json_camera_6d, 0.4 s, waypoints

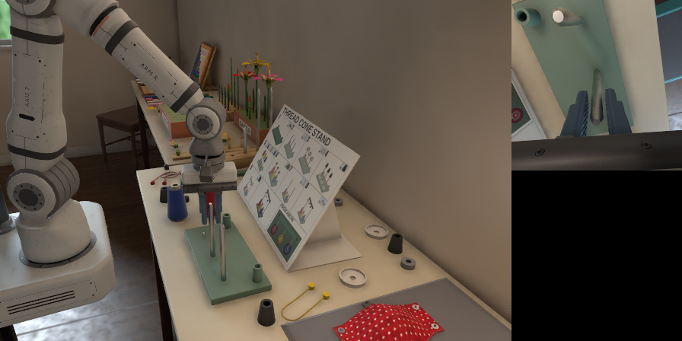R -97 102 874, 0 91 41, -99 6 -15, 19. Base. Camera 576, 1 -91 -41
{"arm": {"position": [-0.097, 0.102, 0.874], "rotation": [0.157, 0.409, -0.899, -0.988, 0.061, -0.145], "gripper": 0.019}, "base": [0.000, 0.000, 0.000]}

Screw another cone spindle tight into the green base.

{"arm": {"position": [-0.097, 0.102, 0.874], "rotation": [0.881, 0.195, -0.431, -0.473, 0.362, -0.803], "gripper": 0.019}, "base": [0.000, 0.000, 0.000]}
